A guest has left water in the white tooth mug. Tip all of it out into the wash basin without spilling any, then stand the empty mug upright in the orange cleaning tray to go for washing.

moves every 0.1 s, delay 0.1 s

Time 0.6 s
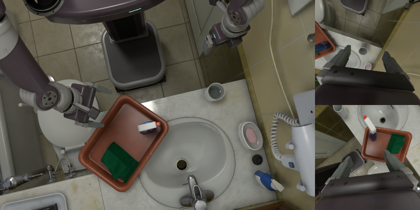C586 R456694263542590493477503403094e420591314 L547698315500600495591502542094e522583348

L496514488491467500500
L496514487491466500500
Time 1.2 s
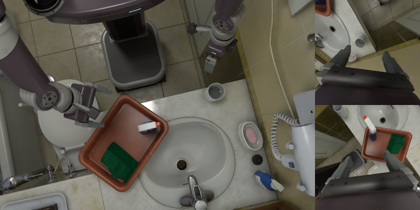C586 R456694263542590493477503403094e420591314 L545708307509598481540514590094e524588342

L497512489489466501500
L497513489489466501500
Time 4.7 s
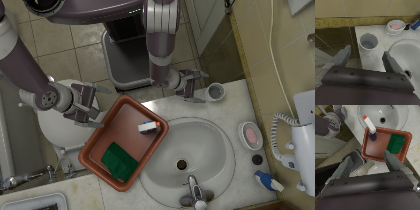C586 R456694263542590493477503403094e420591314 L544746287577563491488500401094e500646317

L514517499499500495500
L520520498499500493500
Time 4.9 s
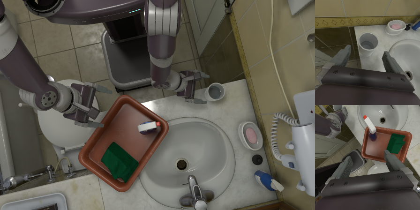C586 R456694263542590493477503403094e420591314 L546749286578561491488500401094e501649316

L524520497499500492500
L524518498499501493500
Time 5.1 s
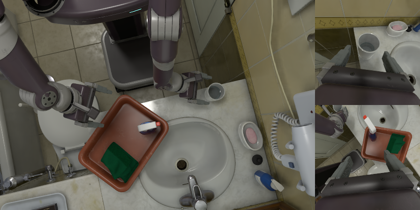C586 R456694263542590493477503403094e420591314 L550753285581557491489500401094e503655315

L523515499499501494500
L520512499
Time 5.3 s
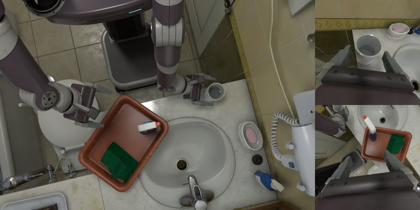C586 R456694263542590493477503403094e420591314 L555757285584553491489501401094e505662314

L516509499
L511506499
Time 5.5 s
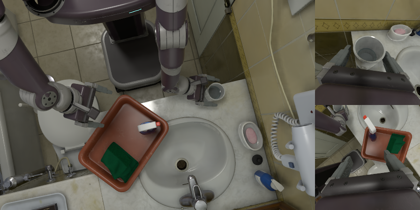C586 R456694263542590493477503403094e420591314 L560760284586550490489501401094e508667314

L507504500
L503501500
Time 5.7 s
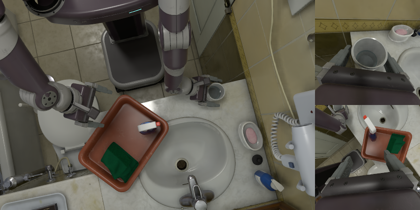C586 R456694263542590493477503403094e420591314 L562762284586550490488501401094e509668314

hold
L500499501
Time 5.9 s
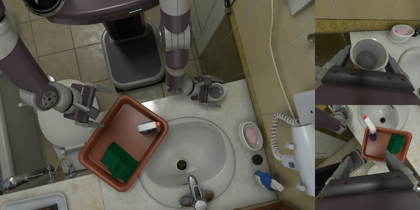C586 R456694263542590493477503403094e420591314 L563762284586550490488500401094e510669314

L500499501500500500460
L500499501500500500460
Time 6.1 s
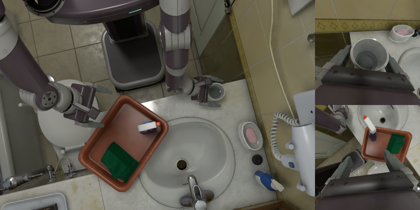C586 R456694263542590493477503403094e420591314 L563762284586550490488500401094e510669314

L500499501499500500460
L500499501500500499490
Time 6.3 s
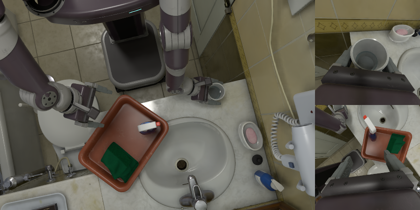C586 R456694263542590493477503403094e420591314 L563762284586551490488500401073e510669314

L500500500500500500490
L500500500500500500490
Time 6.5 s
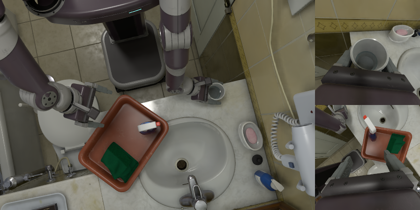C586 R456694263542590493477503403094e420591314 L563762284586550490488500401073e510669314

hold
hold
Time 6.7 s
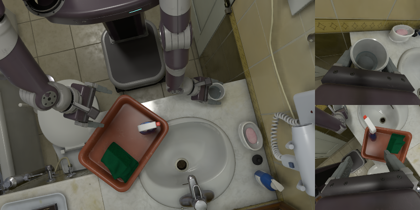C586 R456694263542590493477503403094e420591314 L563762284586550490488500401073e510669314

hold
hold
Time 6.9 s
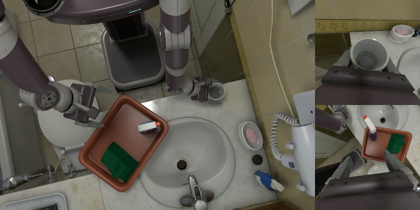C586 R456694263542590493477503403094e420591314 L563762284586550490488500401073e510669314

L500496500
L499492499
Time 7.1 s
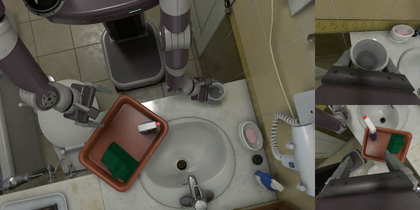C586 R456694263542590493477503403094e420591314 L563762284586550490488500401073e510669314

L498486494
L497481488
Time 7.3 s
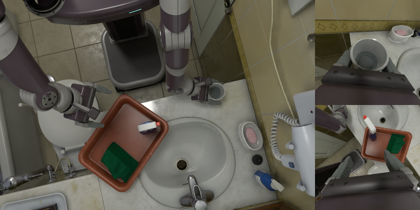C586 R456694263542590493477503403094e420591314 L563761283586550490488500401073e510668314

L496478479500504500500
L495477470500509500500
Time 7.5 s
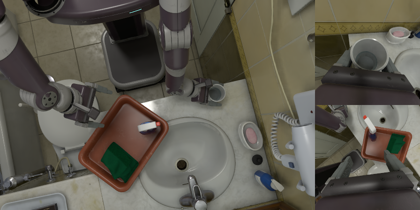C586 R456694263542590493477503403094e420591314 L563758281586550490488500401073e510665313

L494480465499513499500
L493485464499516499500
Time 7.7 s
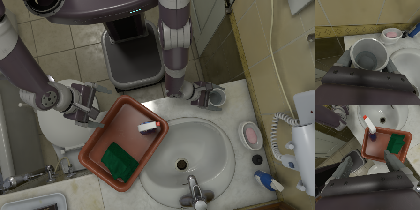C586 R456694263542590493477503403094e420591314 L562753275585551485482500402073e509662313

L492489464500519500500
L492491463500519500500
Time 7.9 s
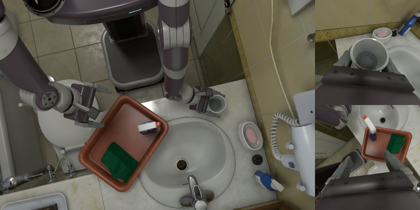C586 R456694263542590493477503403094e420591314 L560750267583550475471500404073e509660313

L493493463500519500500
L492496464500519500500
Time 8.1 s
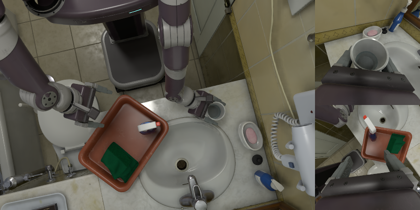C586 R456694263542590493477503403094e420591314 L559749259579550464459500409073e509659313

L492498467501519499500
L493499471503519497500
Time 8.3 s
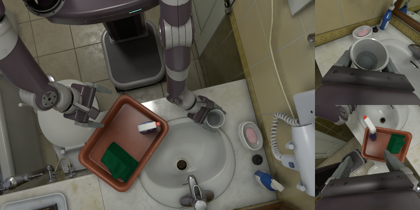C586 R456694263542590493477503403094e420591314 L557748251573550454447501415073e510659312

L494500474505518496500
L494501476506518495500
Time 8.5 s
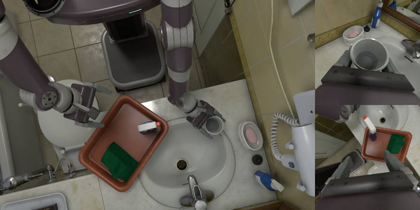C586 R456694263542590493477503403094e420591314 L556748245568550446436503423073e511660312

L494502478506517494500
L494503479505517494500
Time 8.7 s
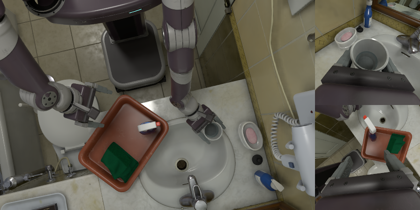C586 R456694263542590493477503403094e420591314 L554748240562550440427509432073e512662312

L494503477505517493500
L494505477505516493500
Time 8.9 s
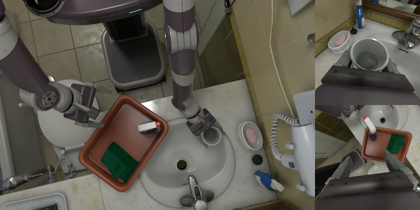C586 R456694263542590493477503403094e420591314 L553749235557550435420515442073e513664311

L494506477505513494500
L494506479503510496500
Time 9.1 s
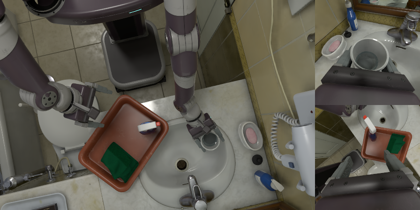C586 R456694263542590493477503403094e420591314 L552751230552549430415522452073e514666310

L495504484502506498500
L497502491
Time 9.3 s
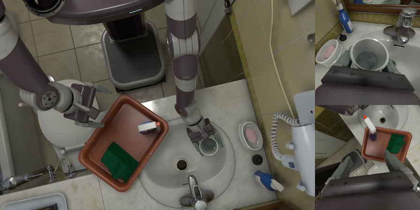C586 R456694263542590493477503403094e420591314 L551752225549550428413526459073e515669308

hold
hold
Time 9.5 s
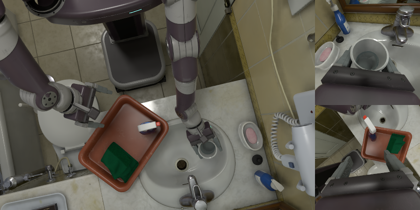C586 R456694263542590493477503403094e420591314 L550753222547550427412526461073e515671307

L500498501
hold
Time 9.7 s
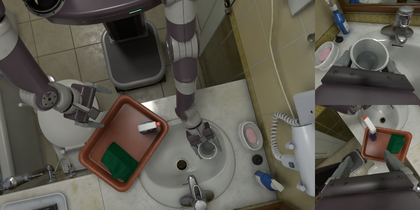C586 R456694263542590493477503403094e420591314 L550753222547550427412526461073e515671307

L500499501500500499500
L500498501501501497500
